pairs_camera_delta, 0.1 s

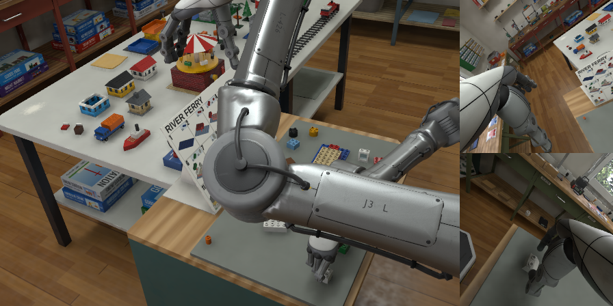R 234 283 1122, 6 80 60, -55 53 -65, 26, tips 15 21 122, 17 80 124, 7 47 80, -11 43 71. L -42 -173 828, 6 80 60, 90 21 -37, 104, tips 9 10 133, 25 -112 135, 6 -113 135, -11 -113 131. Base. Camera 957, -6 -80 -60

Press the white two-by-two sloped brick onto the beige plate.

R: position x=+1 y=+9 z=+7 rotation rx=+0.1 ry=+0.2 rz=+0.0 grip=+1 thumb thumb_x=+0 thumb_y=+0 thumb_z=+0 index index_x=+0 index_y=+0 index_z=+0 middle middle_x=+0 middle_y=+1 middle_z=-1 ring ring_x=+0 ring_y=+0 ring_z=+0 | L: position x=+0 y=+0 z=+0 | base forward=+0 left=+0 turn_left=+0.0
